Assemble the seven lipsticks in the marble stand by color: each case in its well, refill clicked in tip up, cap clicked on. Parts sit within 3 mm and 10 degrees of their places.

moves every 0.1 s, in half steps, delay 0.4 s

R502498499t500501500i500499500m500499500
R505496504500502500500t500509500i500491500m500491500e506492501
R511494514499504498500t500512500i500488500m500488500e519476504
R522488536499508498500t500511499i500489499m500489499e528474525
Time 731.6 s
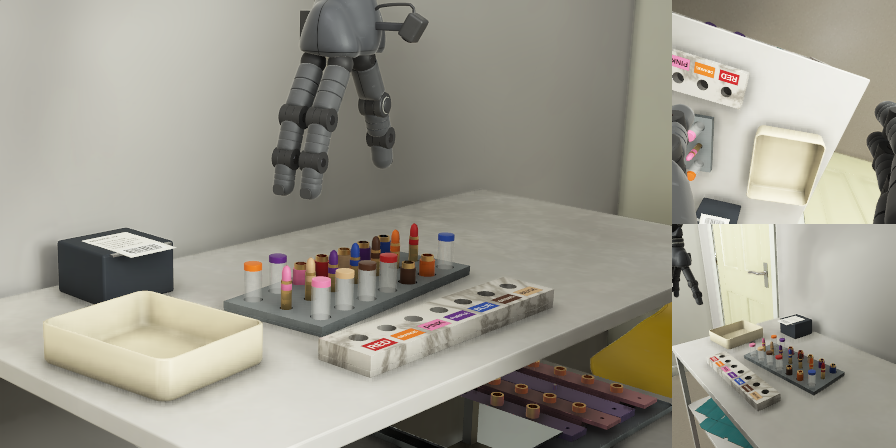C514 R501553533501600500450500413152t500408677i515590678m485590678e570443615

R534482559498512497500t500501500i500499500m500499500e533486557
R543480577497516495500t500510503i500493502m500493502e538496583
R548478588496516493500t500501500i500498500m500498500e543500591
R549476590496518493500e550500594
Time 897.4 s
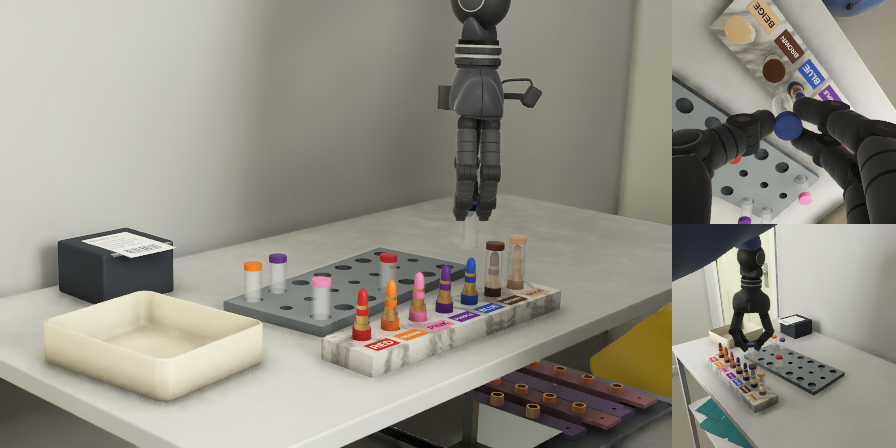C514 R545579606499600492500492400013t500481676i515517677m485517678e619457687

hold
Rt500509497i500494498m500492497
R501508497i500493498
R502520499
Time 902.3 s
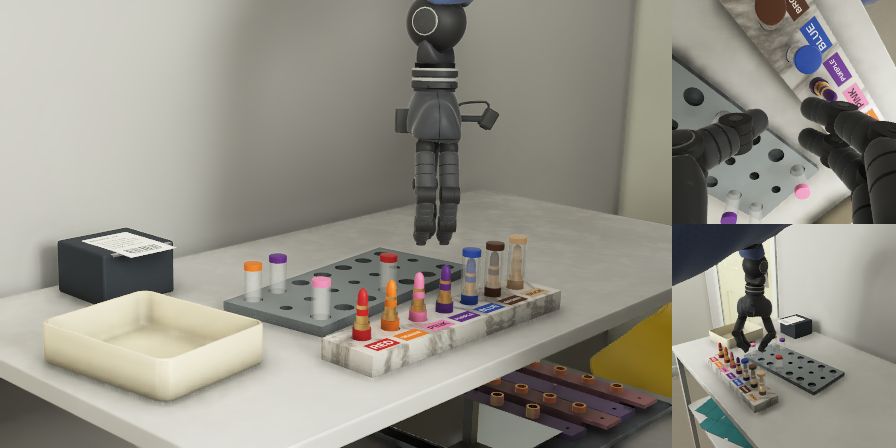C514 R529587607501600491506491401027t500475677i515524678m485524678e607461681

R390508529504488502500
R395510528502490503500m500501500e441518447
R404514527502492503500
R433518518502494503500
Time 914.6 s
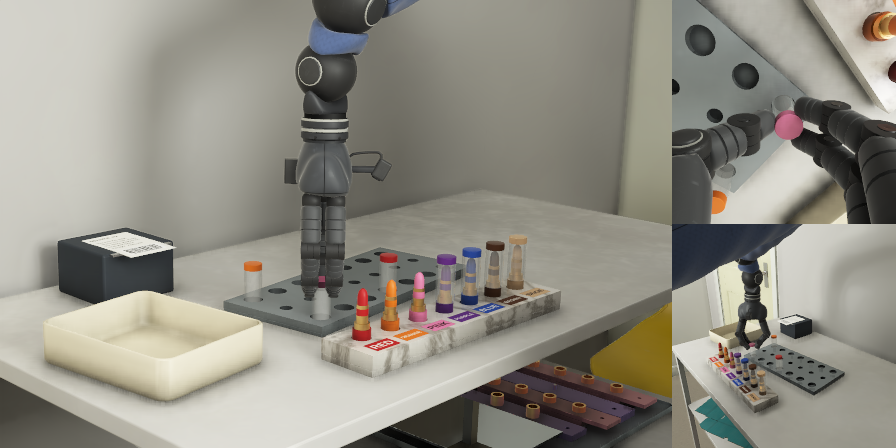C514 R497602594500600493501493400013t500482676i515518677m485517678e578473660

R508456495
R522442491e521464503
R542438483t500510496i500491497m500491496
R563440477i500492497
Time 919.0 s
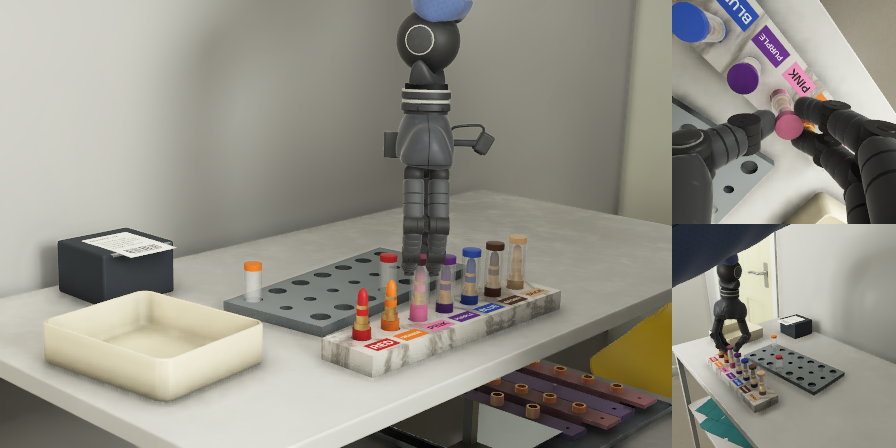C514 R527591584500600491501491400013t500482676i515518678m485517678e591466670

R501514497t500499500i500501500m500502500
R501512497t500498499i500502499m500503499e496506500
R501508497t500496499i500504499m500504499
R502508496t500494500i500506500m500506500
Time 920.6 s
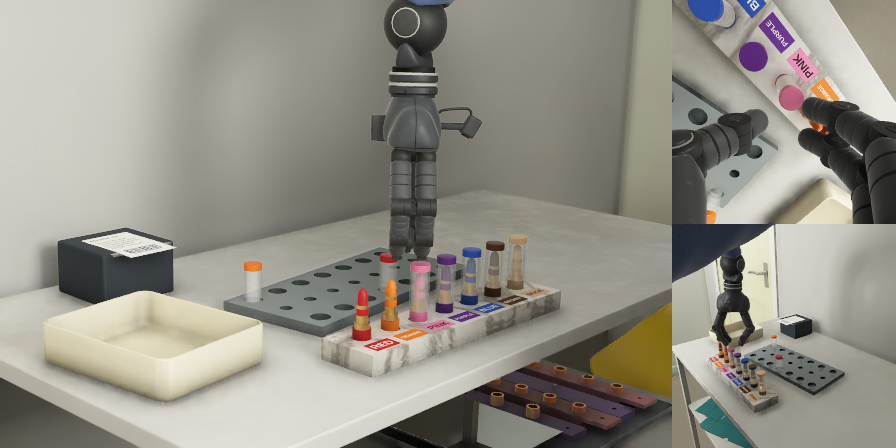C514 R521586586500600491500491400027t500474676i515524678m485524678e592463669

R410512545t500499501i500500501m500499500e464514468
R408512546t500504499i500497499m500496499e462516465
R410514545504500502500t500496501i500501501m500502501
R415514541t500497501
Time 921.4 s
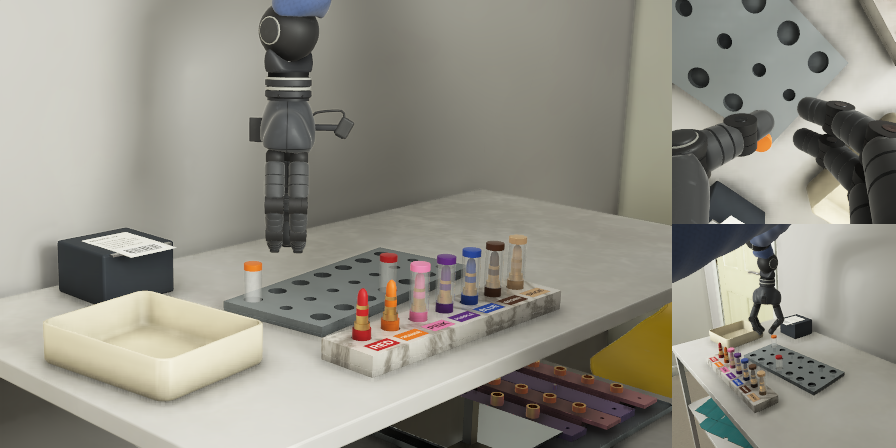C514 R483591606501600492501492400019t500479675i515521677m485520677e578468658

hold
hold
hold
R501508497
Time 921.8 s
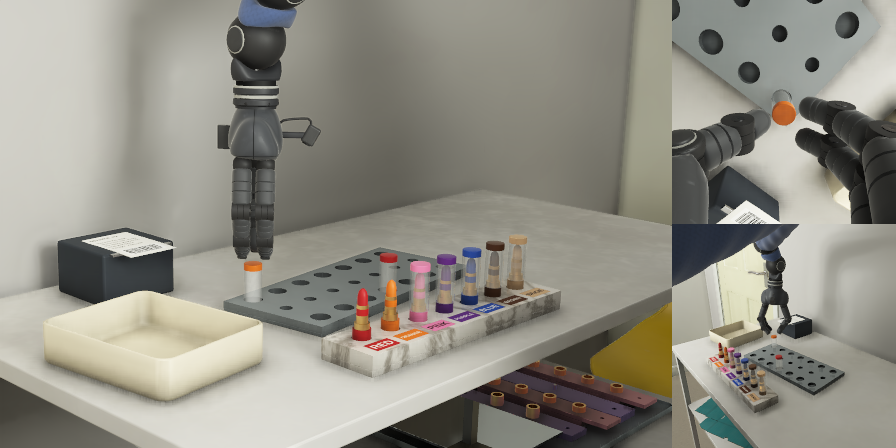C514 R474594611501600493501493400023t500477676i515522678m485522678e573472653

R501516497
R501526497
R501526497
R502522496
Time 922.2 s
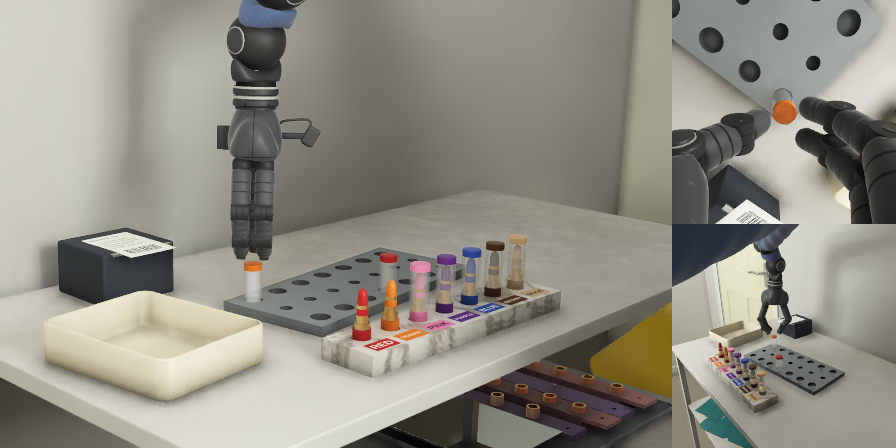C514 R474594611500600493501493400023t500477676i515522678m485522678e573472653

R501514497
R501506497
hold
Rt500504500i500496500m500497500
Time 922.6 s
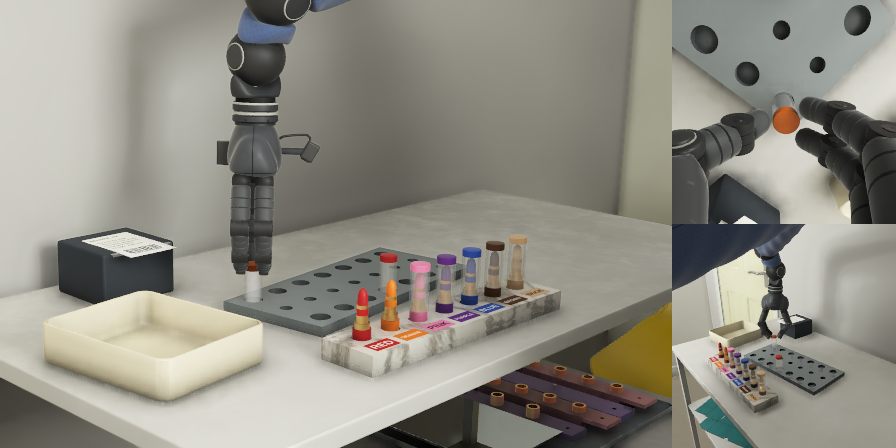C514 R474600611500600493501493400023t500477676i515522678m485522678e572476653

Ri500495500m500496500
Rt500504500i500495500
Rt500503499i500497499
Rt500512495i500491496m500492497
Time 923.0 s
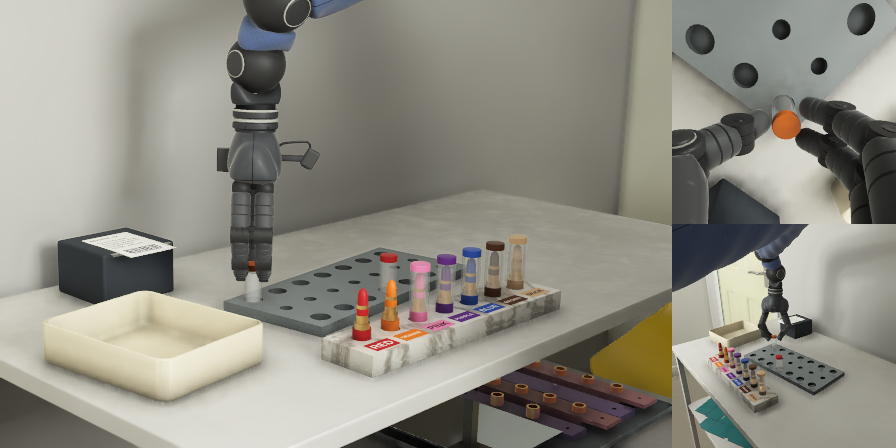C514 R474602611500600493501493400023t500477676i515522678m485522678e571477654

Rt500519491i500486494m500486494
Rm500487495
Rt500516493m500487495
Ri500487495
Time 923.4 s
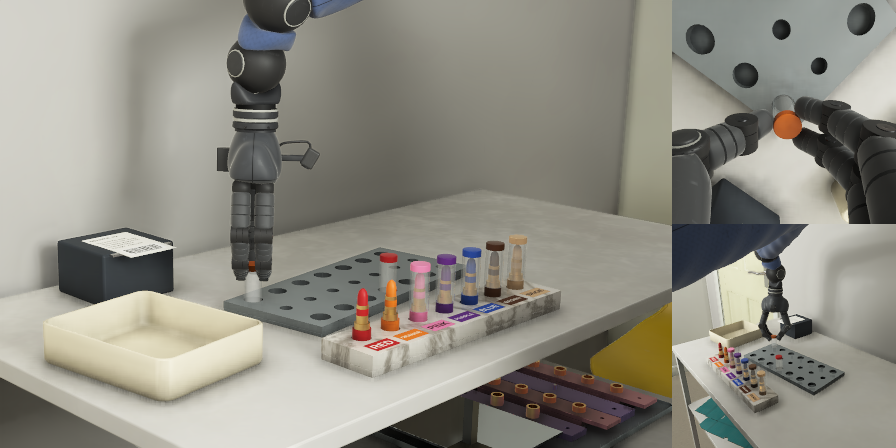C514 R474602611500600493501493400016t500480676i515518678m485519678e571477654

Rt500516493i500486495m500486495
R501496497
R501482497e500488493
R502466496e503480493
R514452489
R530446476
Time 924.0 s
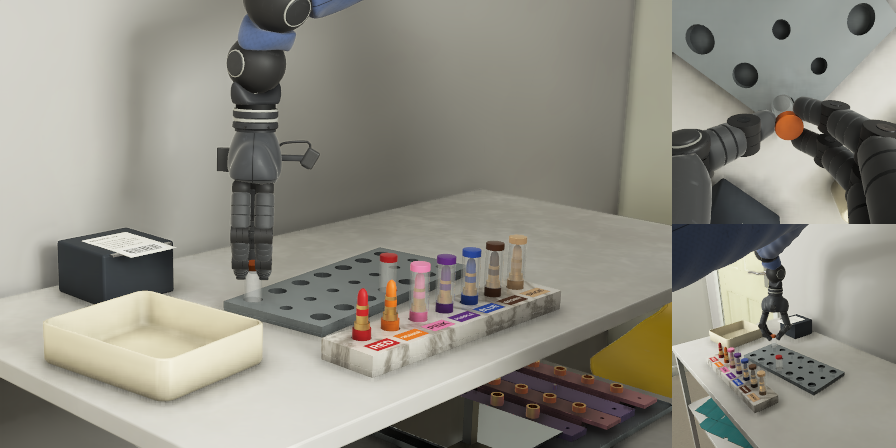C514 R474602611500600493501493400012t500483675i515517677m485518677e571477654

R550450459
R566460444
R575468439499500498500e525478517
R576472436e524478516
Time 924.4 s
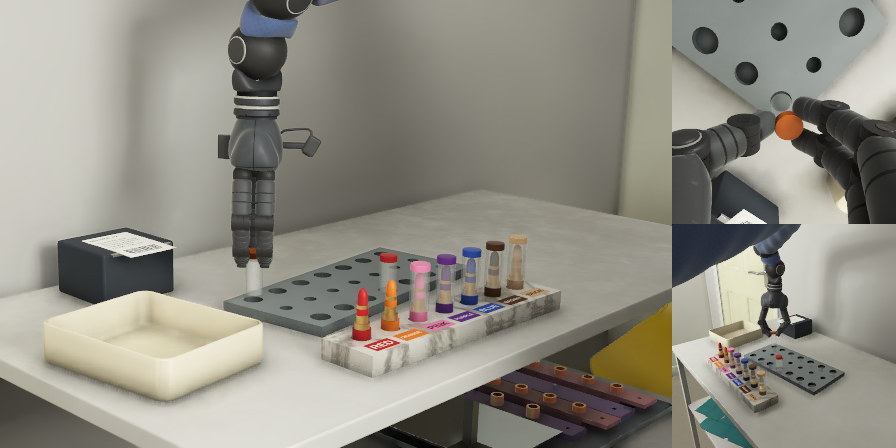C514 R475596610500600493500493400012t500482675i515517677m485517677e573473653

R576474433e521482515
R577474435497500499500e520488516
R579474434496500498500e518488514
R577476438e515488509
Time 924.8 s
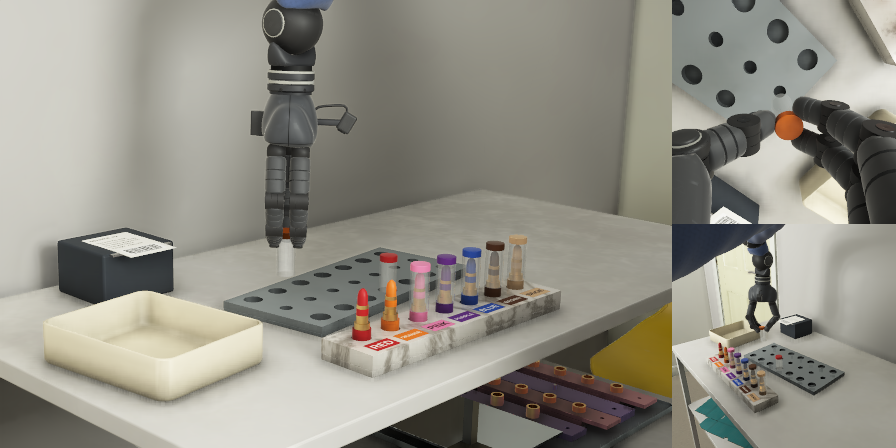C514 R487587600499600493501493400012t500482675i515517677m485517677e579466657

R571476439e513488506
R566480444e509492504
R551490456e503498505
R530502472t500515494i500488495m500487495e498506504
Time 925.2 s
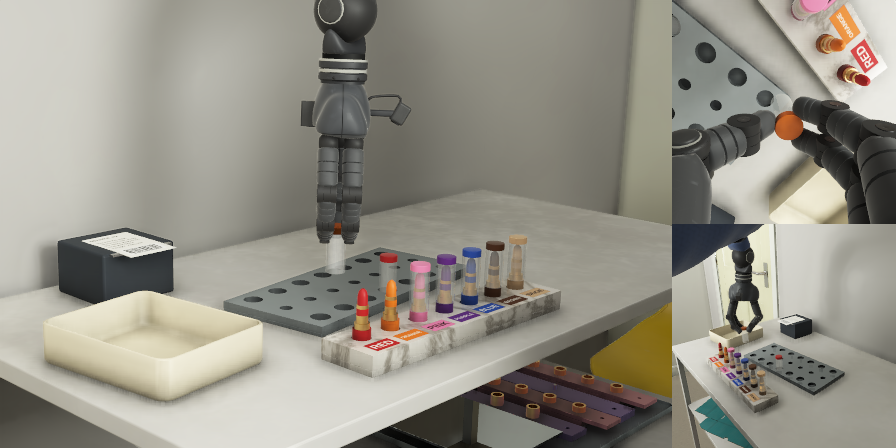C514 R503582587499600492500492400012t500482675i515517677m485518677e584462660

R514506484e498508504
R506502494499500498500
hold
hold
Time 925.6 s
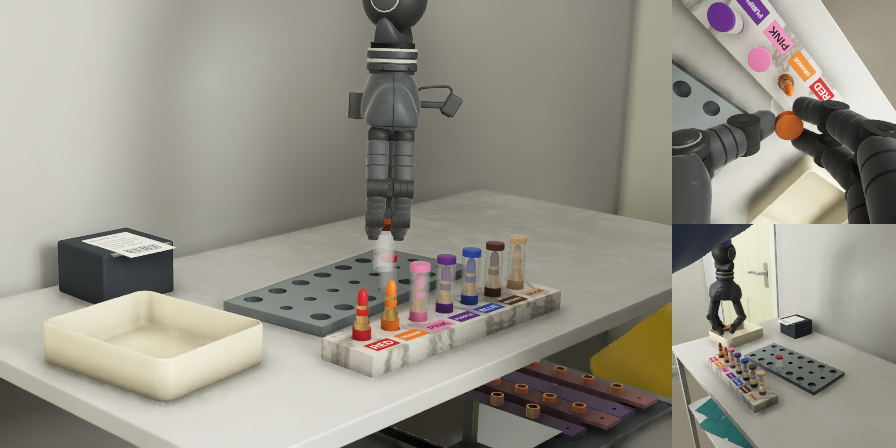C514 R516578576499600492500492400012t500482675i515517677m485518677e586459661

R500508496499500498500
R497522495
R498538497498500501500
R499544498
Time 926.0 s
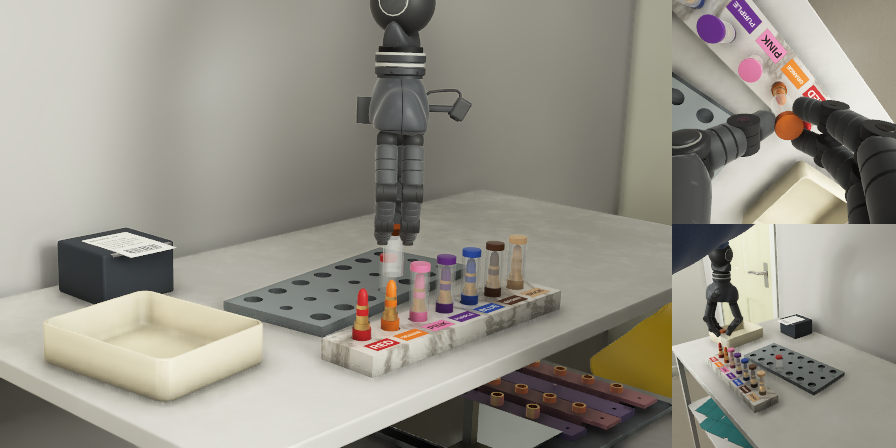C514 R518579575500600491500491400012t500482675i515517677m485518677e586459661

R502538499
R502526496e490516499
R501516497
R501510497
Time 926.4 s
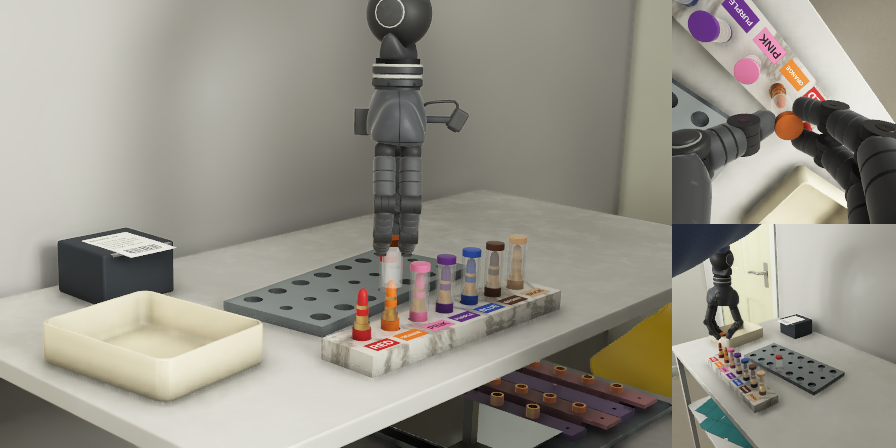C514 R518584574500600490500490400012t500482675i515517677m485518677e584463661

R502508499
R502510499
R501514497
R501514497
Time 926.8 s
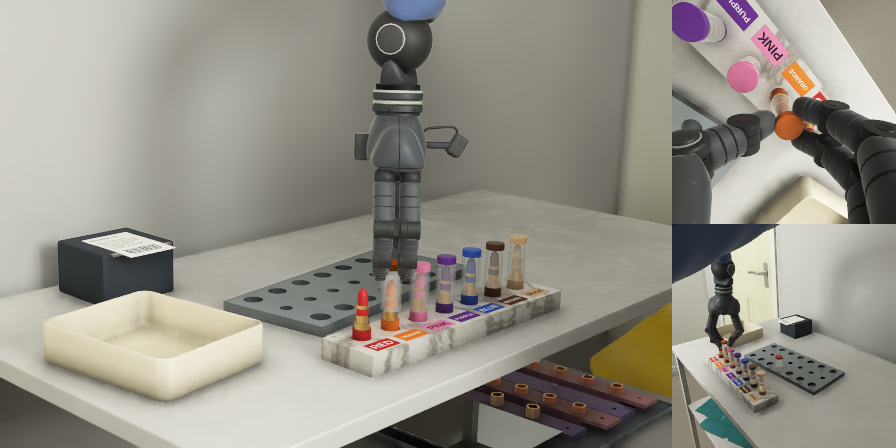C514 R518590574500600490500490400012t500482675i515517677m485518677e582466662

R501514497
R501516497
hold
Rt500518493i500486495m500486495
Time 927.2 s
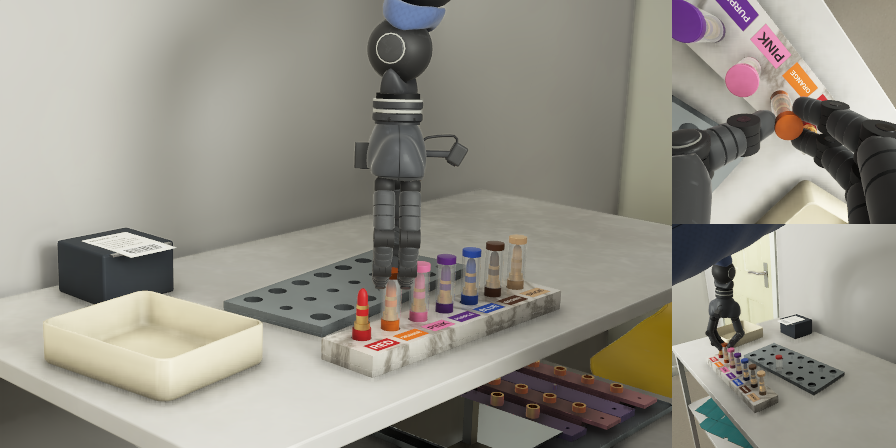C514 R518593575500599490500490401012t500482675i515516677m485517677e582468662

R501506497t500518492
R501500497t500519492i500485495m500485495
R501496497
R502490496
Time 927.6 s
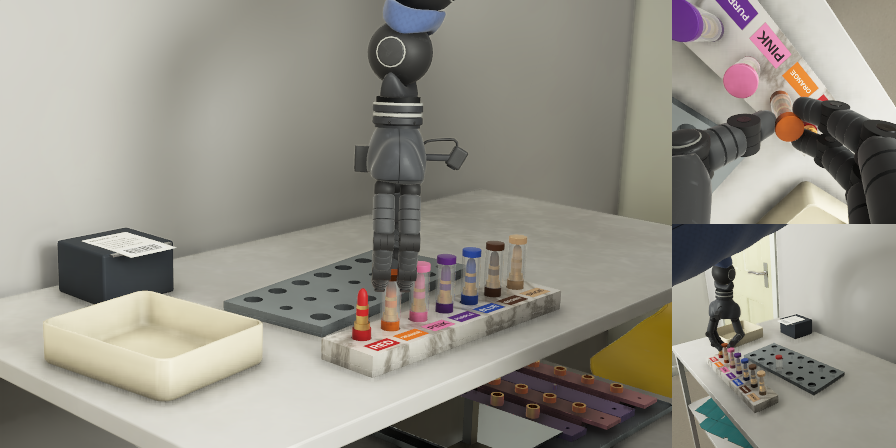C514 R518594574499599490500490401011t500483675i515517677m485517677e581469662

R502484496
R501480497t500517493i500486495m500486495
hold
R501494497t500515494i500487495m500487495
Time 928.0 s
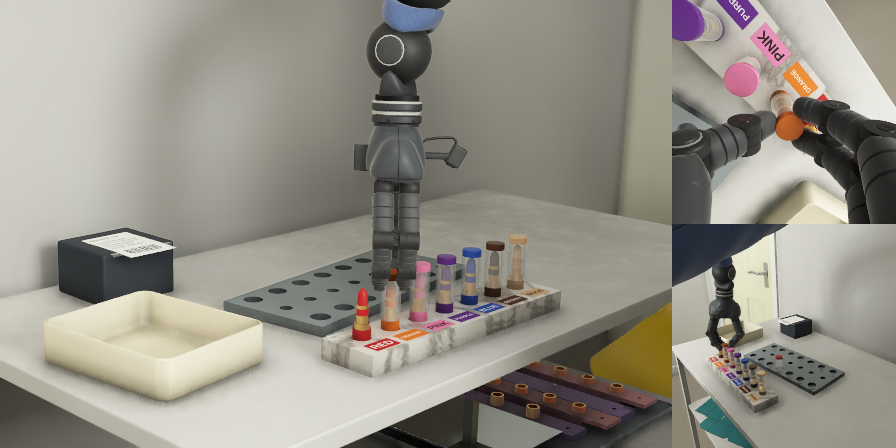C514 R518593575500599490500490401012t500483675i515517677m485518677e582469662

hold
Rt500514494i500488495m500488495
Rt500511496i500491497m500491497
R502508499t500504499i500497499m500497499
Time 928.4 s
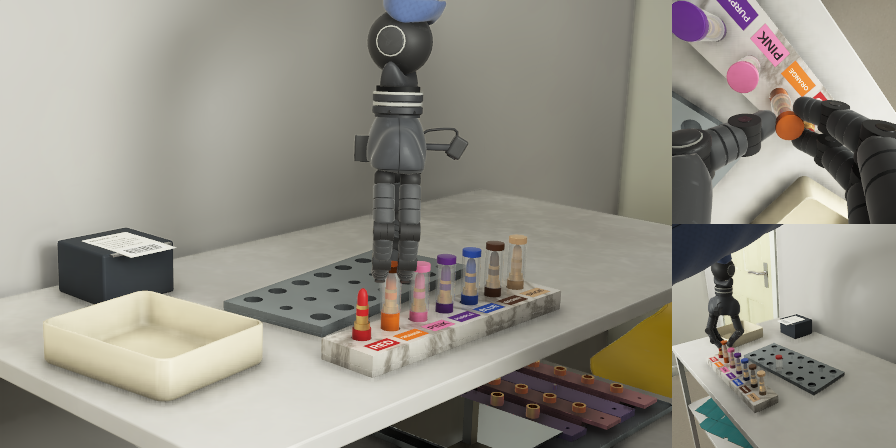C514 R518591574500599490500490401012t500483675i515517677m485518677e582467662

R502518499t500499500i500501500m500501500e493510497
R501518497t500498500i500502500m500502500
R500510496t500497500i500503500m500503500
R502510496t500497500i500504500m500504500
R501510497t500497500
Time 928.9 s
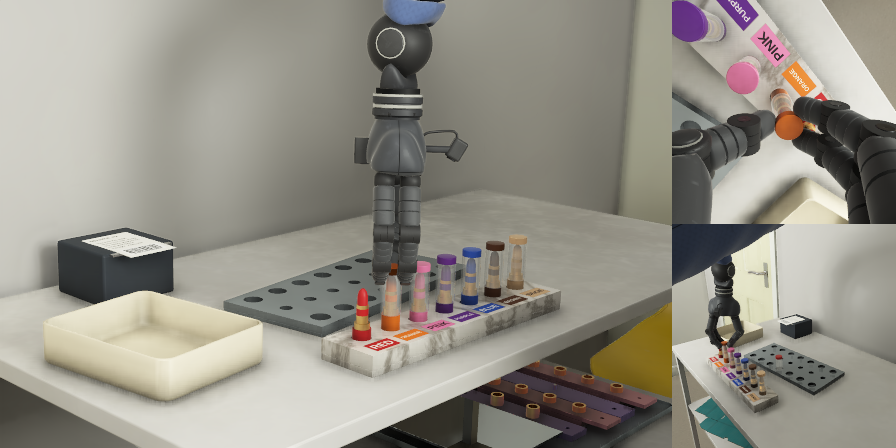C514 R518592575500600490500490401014t500482676i515518678m485519678e582468662

R501506497
R501498497
R502480496
R502462499i500501500
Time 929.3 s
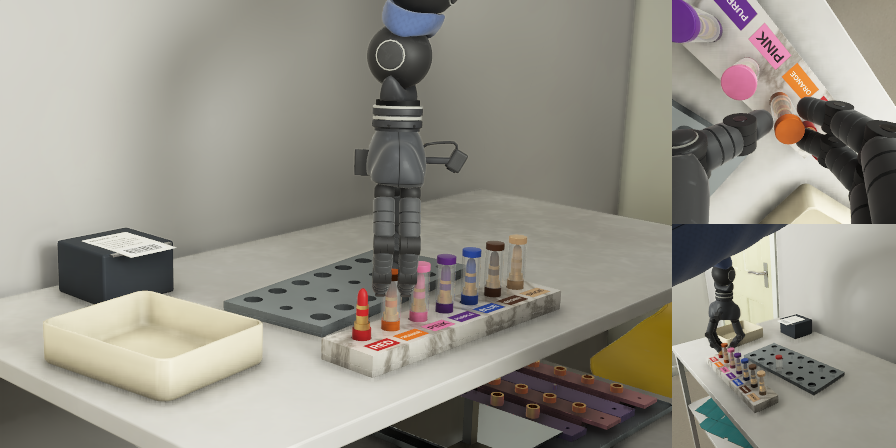C514 R518595574500599490500490401020t500478676i515521678m485522677e581469662

R500452512t500499500
R501454532t500498500i500502500m500501500
R503470562502500499500t500498501e539482532
R504488589e548490543
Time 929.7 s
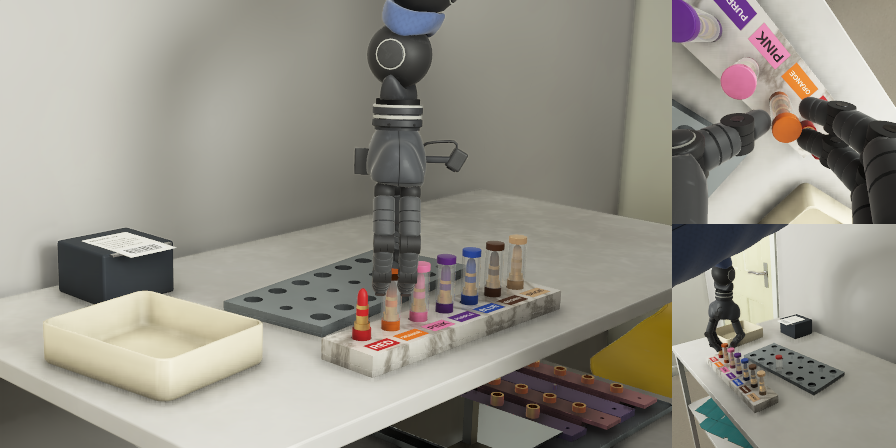C514 R518593574500599490500490401023t500477676i515522678m485523677e581469662

R504502604502500499500t500503500i500498500m500498500e550500549
R504508608503500501500t500501500
R505510606t500504499
R505512603504500500500t500499500
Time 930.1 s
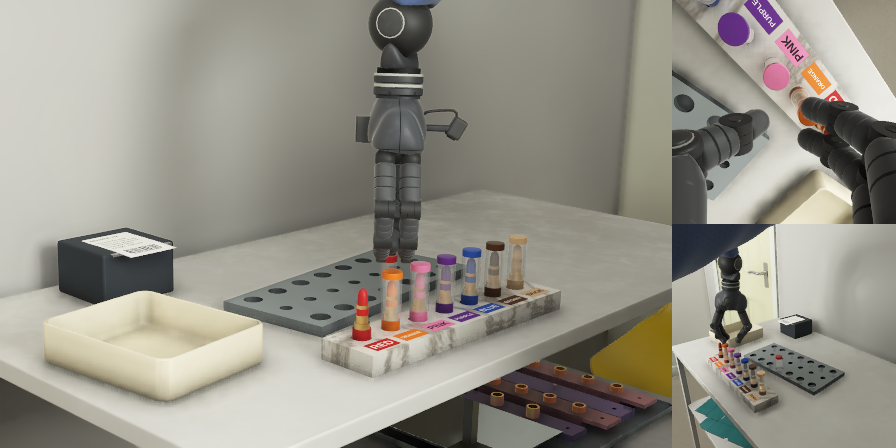C514 R518586584500600491500491400026t500475676i515524678m485524677e588464666

R504516601t500499500e539510537
R504520589m500500501e534510531
R502522563503500501500
R502524534
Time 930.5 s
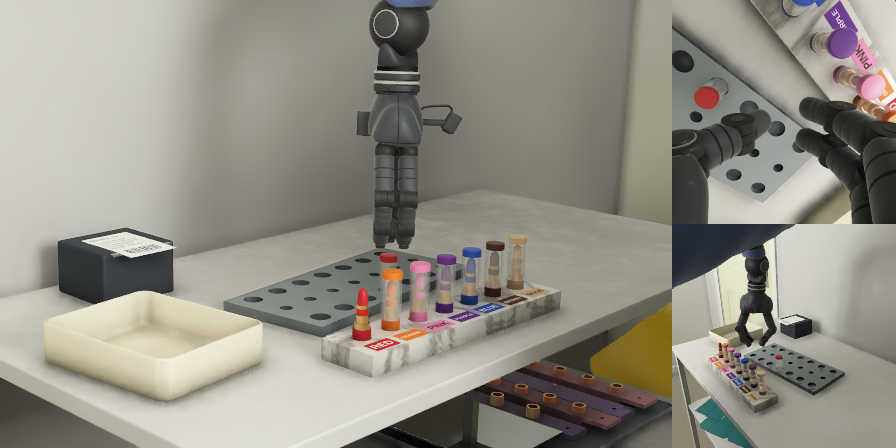C514 R519588607500600491501491400022t500478676i515522678m485522677e599465677

R502516511
R501504502
hold
hold
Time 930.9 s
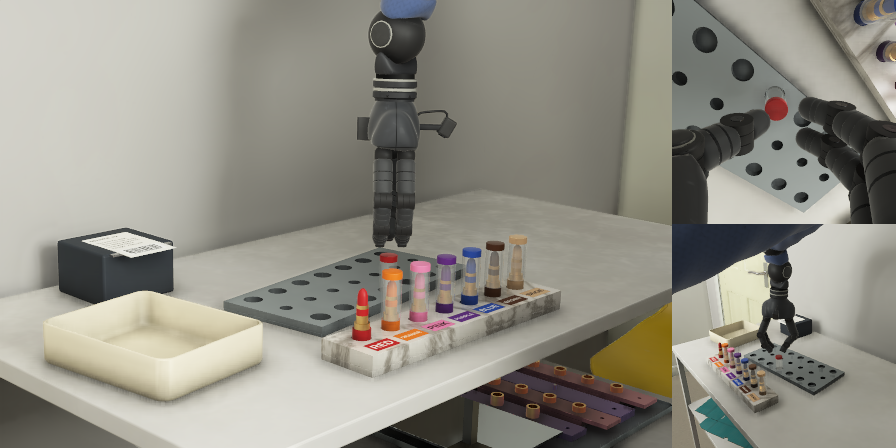C514 R520593624500600492501492400023t500476676i515522678m485522678e606467684

R501506497
R501516497
R501526497
R499526498
R499522498
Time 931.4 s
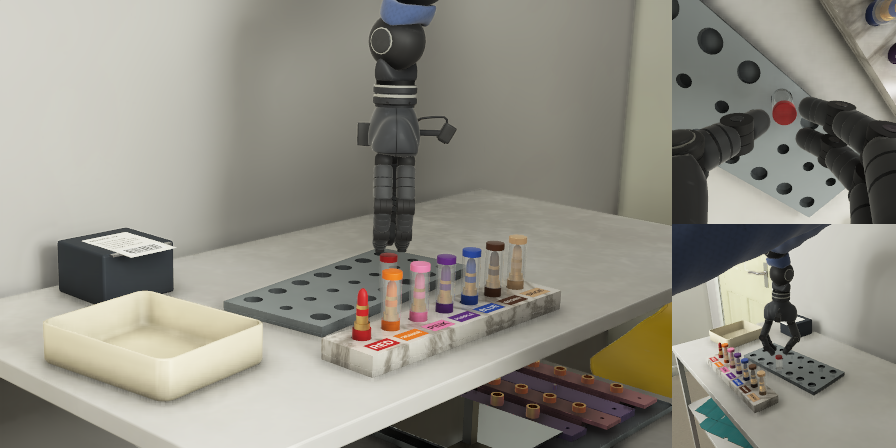C514 R520594625500600493501493400023t500476676i515522678m485522678e607468685

R501512497
R502504496
hold
R501498497
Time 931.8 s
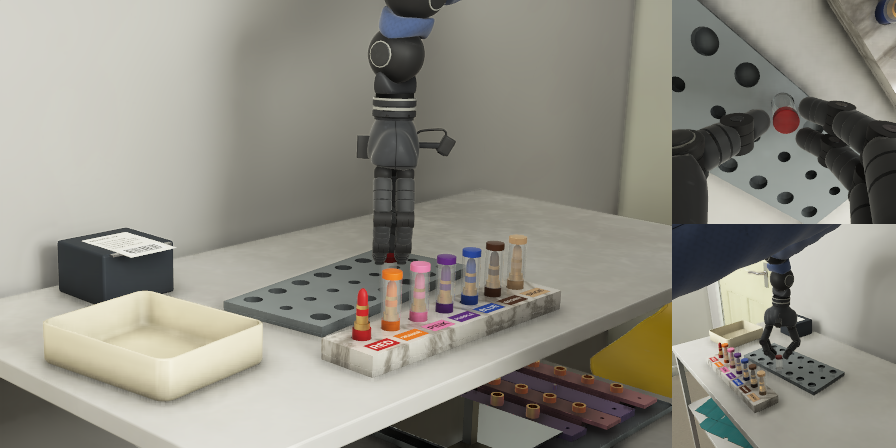C514 R520599625500600493501493400023t500476676i515522678m485522678e605471685

Rt500503501i500497501m500495500
Rt500504501i500496501m500494500
Rt500505500i500496500
Rt500504499i500497499m500496499
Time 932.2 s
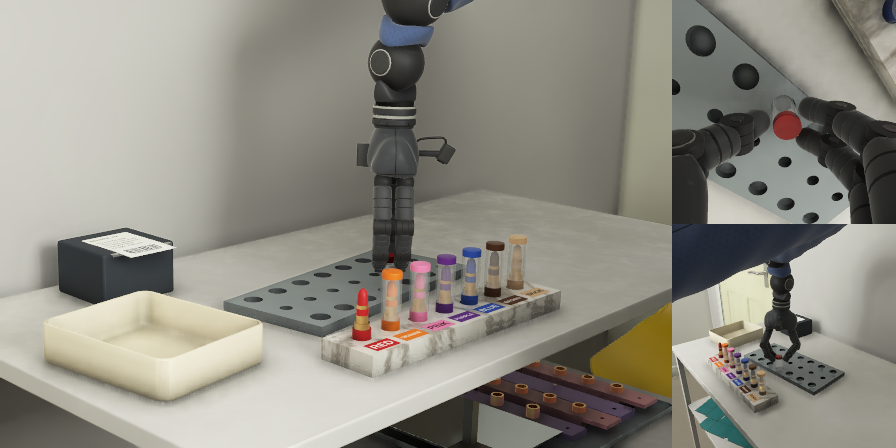C514 R520601625500600493501493400023t500476676i515522678m485522678e605473685

R501498497t500509496i500494497m500492497
Rm500493497
Rt500509497i500494498m500492497
Rm500492497
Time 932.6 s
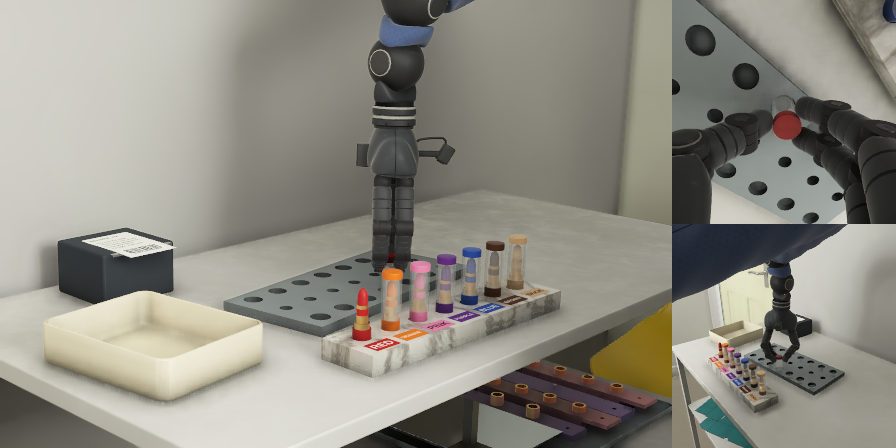C514 R520602625500600493501493400016t500479677i515519678m485518679e605473685

Rm500491497
hold
R501494497
R501480497
R501462494t500508497i500495499m500493498e506478494
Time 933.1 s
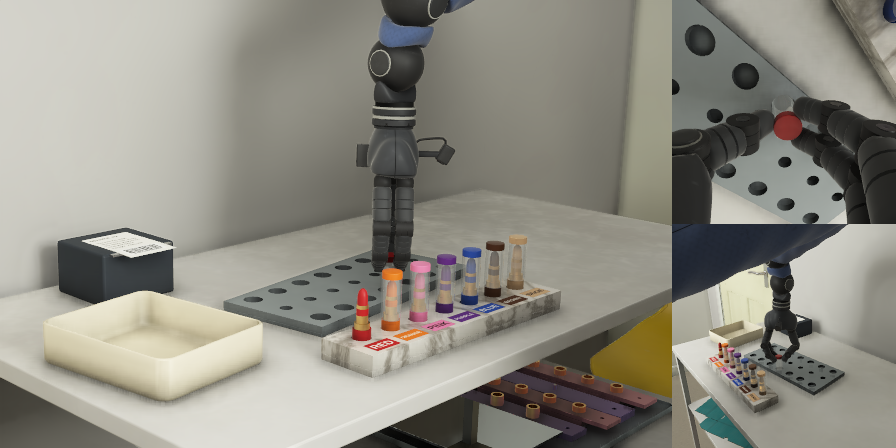C514 R520602625500600493501493400014t500481676i515517677m485517678e605473685

R497446476t500507497e499468484
R494438452
R488444425t500507498i500496499
R484454406
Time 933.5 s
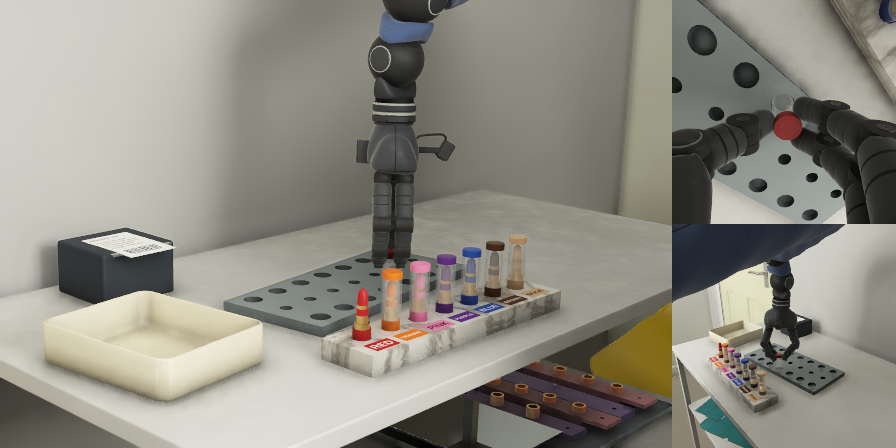C514 R520599625500600493501493400013t500481676i515517677m485517678e605472685

R482460396499500498500t500506498e452480450
R482462396e454480449
R483462397497500499500m500494498e455482448
R485464396t500505498i500497499
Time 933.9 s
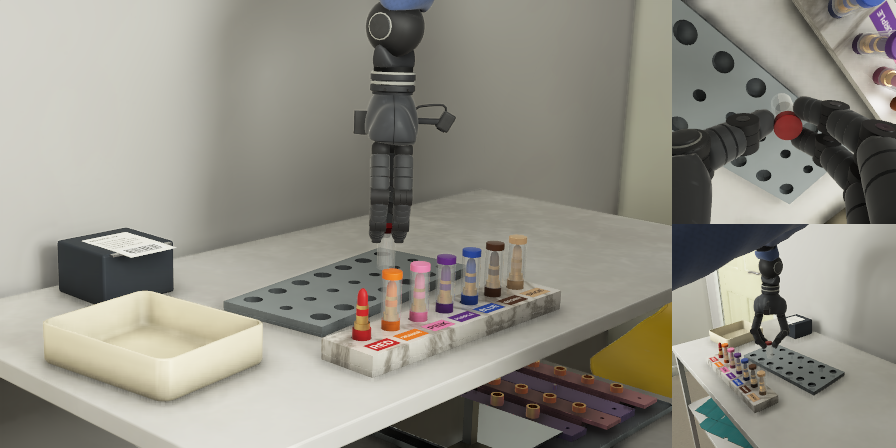C514 R518588614500600493501493400014t500481676i515517678m485517678e603465680

R484464395
R484468395498500501500
R485480401e456496445
R485496412t500506498e458504451
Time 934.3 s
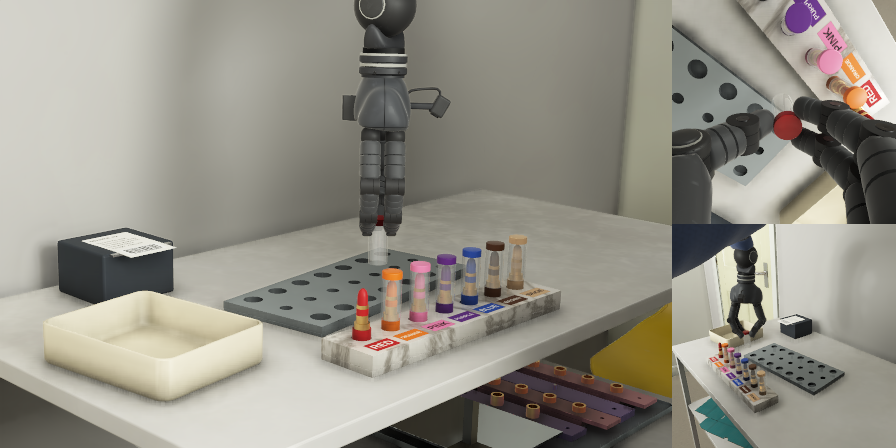C514 R514580592500600492500492400014t500481677i515517678m485517678e593460669

R491514440i500496499e465514467
R497524469i500497499e478522488
R499518491i500496499e491516501
Re498508504
